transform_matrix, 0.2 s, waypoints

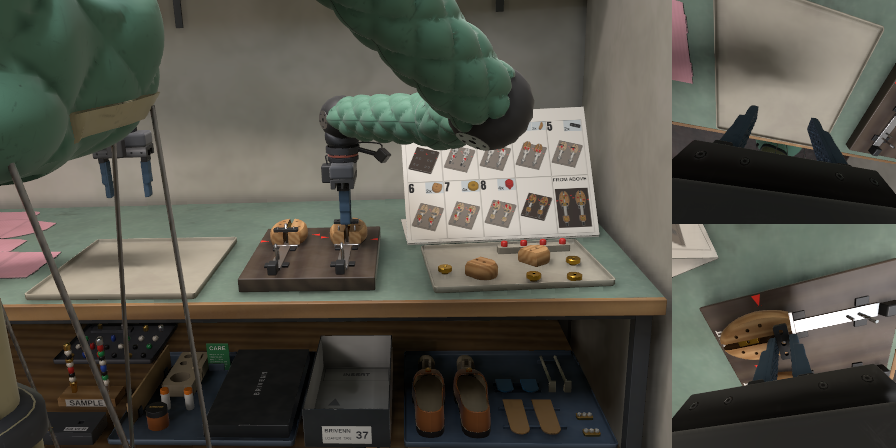R 809 -76 91, 0 0 -100, -95 -30 0, 17. L 626 326 172, 0 0 -100, 30 -95 0, 70. Base. Camera -509 -623 507, 88 38 -29, 38 -92 -5
right matrix: 0.301 -0.954 -0.001 0.809 -0.954 -0.301 0.001 -0.076 -0.001 0.001 -1.000 0.091; gripper: 0.017
left matrix: 0.954 0.299 -0.002 0.626 0.299 -0.954 -0.002 0.326 -0.002 0.002 -1.000 0.172; gripper: 0.070
base: 0.000 0.000 0.000

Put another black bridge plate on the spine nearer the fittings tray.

right matrix: 0.297 -0.955 -0.002 0.809 -0.955 -0.297 0.001 -0.076 -0.001 0.001 -1.000 0.082; gripper: 0.000
left matrix: 0.954 0.299 -0.002 0.626 0.299 -0.954 -0.001 0.326 -0.002 0.001 -1.000 0.173
